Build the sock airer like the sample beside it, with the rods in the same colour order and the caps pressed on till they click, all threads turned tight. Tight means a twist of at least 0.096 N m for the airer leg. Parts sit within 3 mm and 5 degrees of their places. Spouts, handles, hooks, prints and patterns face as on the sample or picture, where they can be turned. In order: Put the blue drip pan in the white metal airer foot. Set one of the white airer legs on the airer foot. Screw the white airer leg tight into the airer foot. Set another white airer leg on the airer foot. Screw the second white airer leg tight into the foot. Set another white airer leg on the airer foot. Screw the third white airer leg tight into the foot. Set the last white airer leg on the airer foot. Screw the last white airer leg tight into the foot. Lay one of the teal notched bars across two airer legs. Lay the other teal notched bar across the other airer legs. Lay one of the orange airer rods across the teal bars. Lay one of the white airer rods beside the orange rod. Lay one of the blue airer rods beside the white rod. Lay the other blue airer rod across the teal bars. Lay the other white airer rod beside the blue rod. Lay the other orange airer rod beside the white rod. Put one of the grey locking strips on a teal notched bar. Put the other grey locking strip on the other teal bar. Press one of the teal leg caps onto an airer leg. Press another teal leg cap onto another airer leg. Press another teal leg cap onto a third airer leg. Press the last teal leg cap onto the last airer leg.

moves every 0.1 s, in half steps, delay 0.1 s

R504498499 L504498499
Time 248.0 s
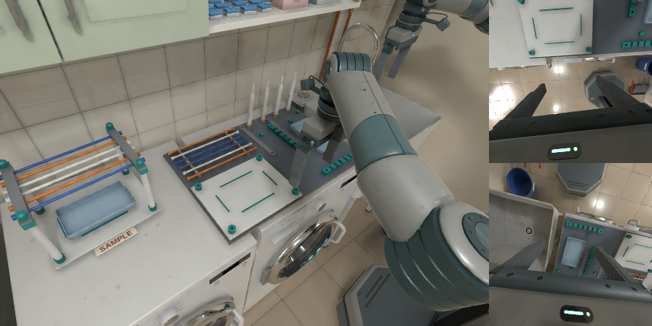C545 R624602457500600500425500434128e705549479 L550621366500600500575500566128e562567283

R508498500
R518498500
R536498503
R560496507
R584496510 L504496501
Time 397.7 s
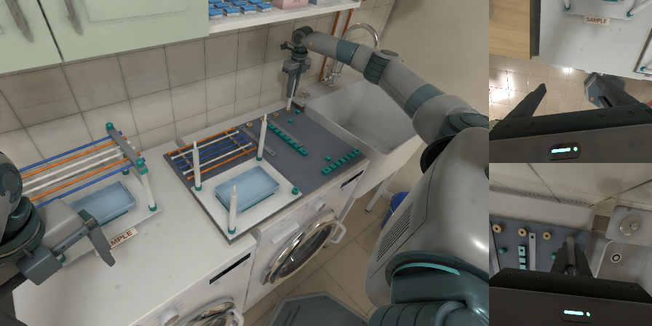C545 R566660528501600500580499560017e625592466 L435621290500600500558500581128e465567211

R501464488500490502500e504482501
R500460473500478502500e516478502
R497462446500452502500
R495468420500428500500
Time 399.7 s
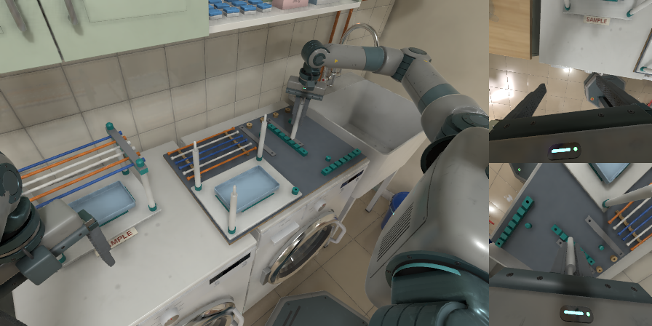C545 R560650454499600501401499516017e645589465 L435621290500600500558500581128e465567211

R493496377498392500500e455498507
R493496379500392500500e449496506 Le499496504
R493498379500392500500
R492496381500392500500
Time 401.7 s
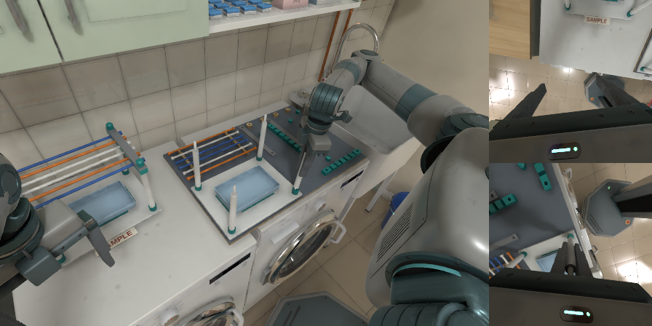C545 R556653396498600499512500401017e608593464 L435621290500600500558500581128e465567211

R502498499
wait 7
R504500501
R504502501
R506506501
R506510501
R504512501
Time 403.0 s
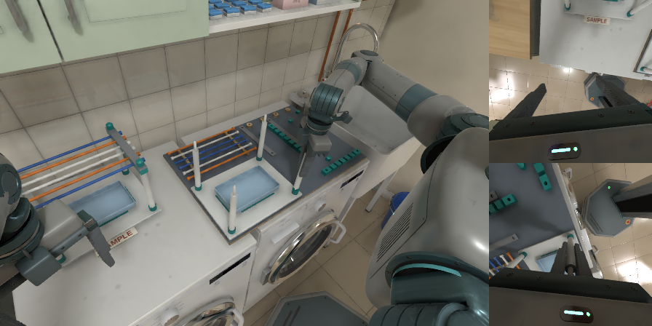C545 R556654397498600500511500401017e608593464 L435621290500600500558500581128e465567211

R504514499
hold
hold
hold
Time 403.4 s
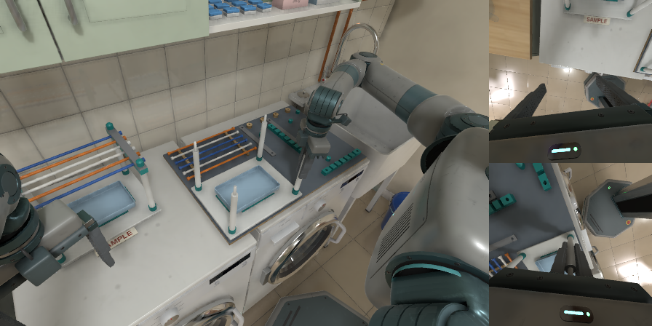C545 R556655396498600500512500401017e608595464 L435621289500600500558500581128e465566211

hold
R502502500498544500500e502502500
R500502500498588500500
R500504498498626500500
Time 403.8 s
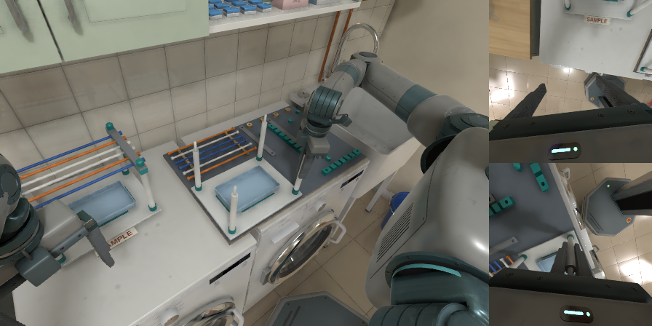C545 R556656396498600500494500400017e608594464 L435621290500600500558500581128e465566211

R499504498496642501500e499508498
R497502497496646501500
R497502497496648501500
R497502497496648501500e500504500
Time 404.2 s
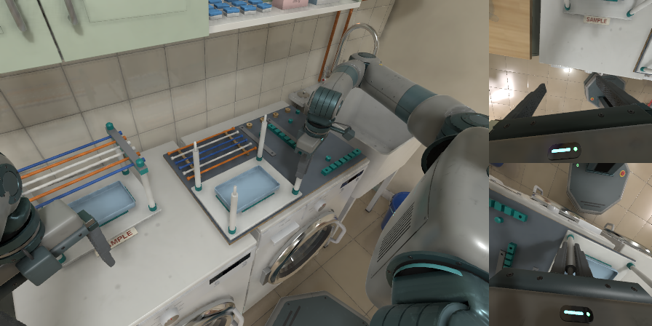C545 R556656396499600501427500432017e606595464 L435621290500600500558500581128e465566211

R497504497495648503500
R497504497493648502500
R497504497493650502500
R497504497495650505500e512508503
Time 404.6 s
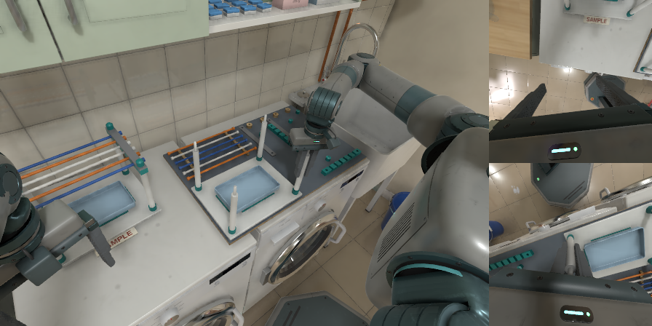C545 R556656396500600501400500506017e606596464 L435621290500600500558500581128e465566211

R497504497495650505500
R497504497495648505500
R497504497495648505500
R497504497495648505500
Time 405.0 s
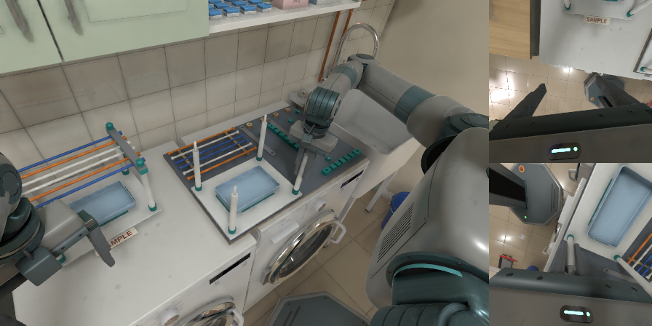C545 R556656396501600501435500576017e606596464 L435621290500600500558500581128e465567211

R497504497497648505500e510512500
R497504497497650505500
R499504498497650505500
R499504498497650505500e510506500
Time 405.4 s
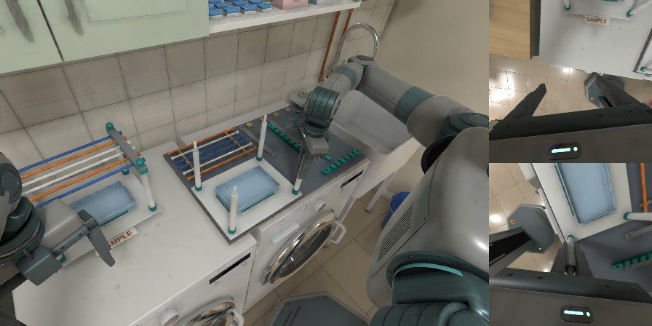C545 R556656396500600500509500600017e606598464 L435621290500600500558500581128e465566211

R499504498497648503500
R499504498497648503500
R499504496497648503500
R497504495497648503500e506510501
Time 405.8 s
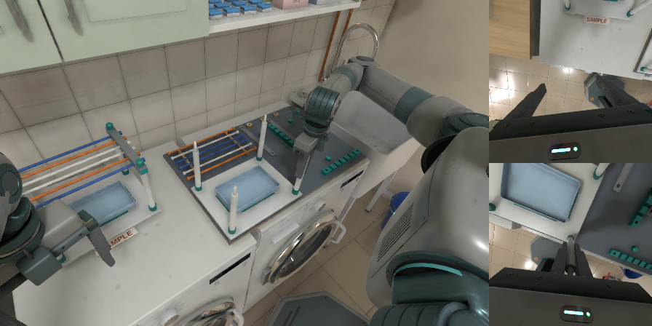C545 R556656397500600500578500563017e607598464 L435621290500600500558500581128e465566211

R497504495497642503500
R497504495497604503500
hold
R497502495499526504500
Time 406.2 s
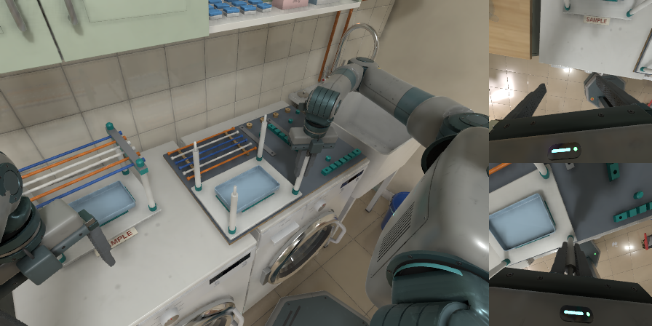C545 R556656397500600500600500506017e607599464 L435621290500600500558500581128e465566211

hold
hold
hold
R500498498500500500500
hold
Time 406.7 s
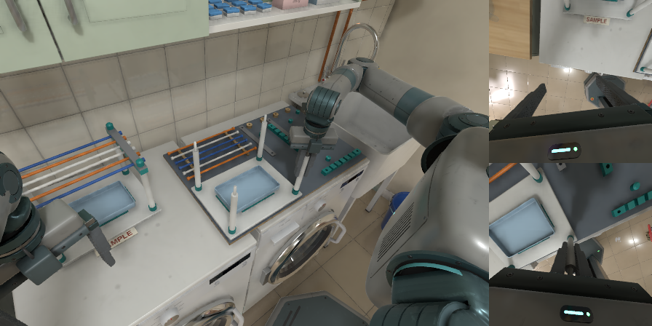C545 R556656397500600500600500502017e607599464 L435621290500600500558500581128e465566211

hold
hold
R502498499
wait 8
R499500498499454504510
R497502495499408504500
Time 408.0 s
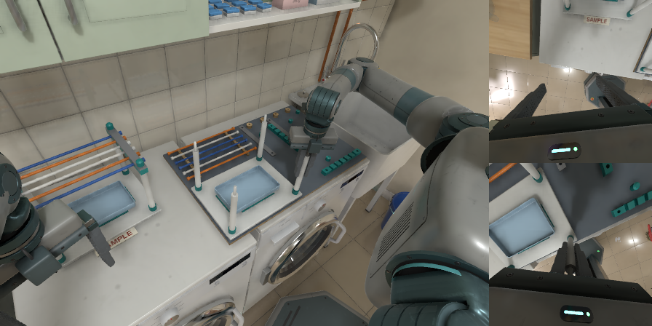C545 R556656397500600500600500506023e607599464 L435621290500600500558500581128e465566211

R497504495499370504500
R499502498501354502500e500498500
R500500500501350502500
R502498500503348503500
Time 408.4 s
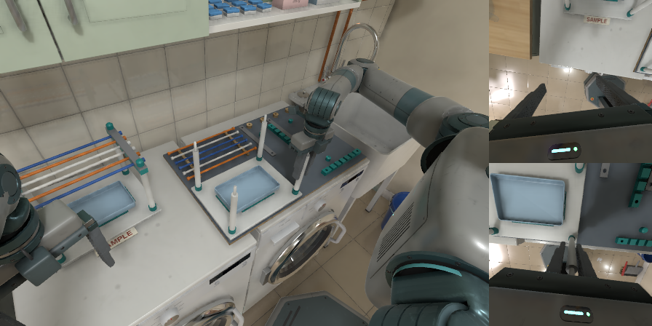C545 R555656396498600499570502571027e607599464 L435621290500600500558500581128e465566211

R502500500504348501500e500492502
R502500499504346501500
R502500499504346501500
R502498499502346500500
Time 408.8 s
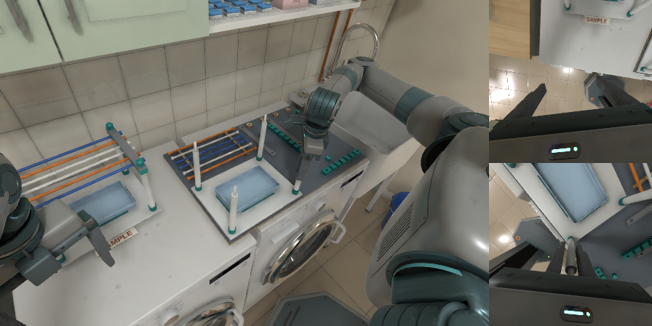C545 R555656396498600500494500600027e607598464 L435621290500600500558500581128e465566211

R502498500502346500500e503492503
R502498500502348500500
R502498500502348500500
R504498499502348500500
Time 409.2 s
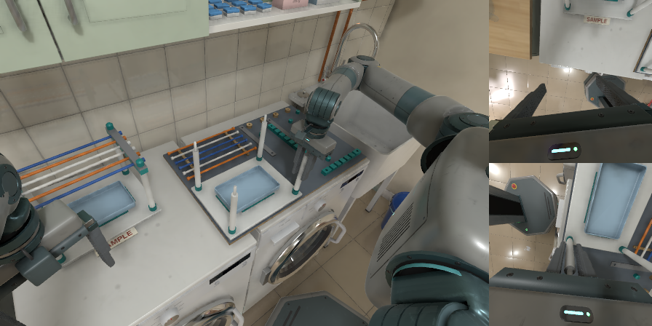C545 R555656396498600500422499563027e607597464 L435621290500600500558500581128e465566211

R504500501502346500500e502494500
R504500501504346501500
R502500500503346503500
R502498499501346502500
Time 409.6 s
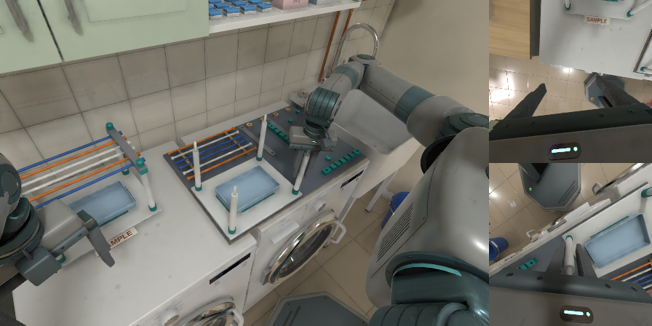C545 R555656396498600500401498484027e607596464 L435621290500600500558500581128e465566211

R502498499502348500500e498492500
R502498500504348501500
R502498500504348501500
R502498500504346501500
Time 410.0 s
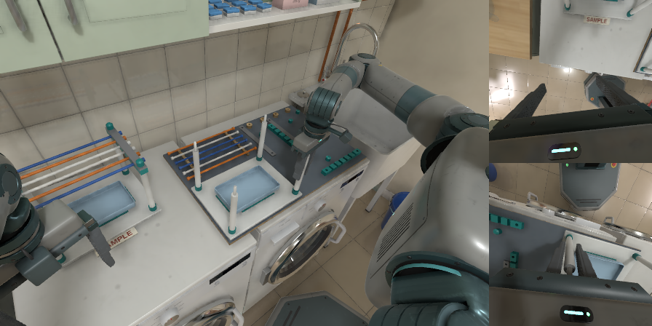C545 R555656396498600499445498416027e607595464 L435621290500600500558500581128e465566211

R502498499504346501500e500492502
R502500500502362500500
R502500500500440500500
R502500500500530500487
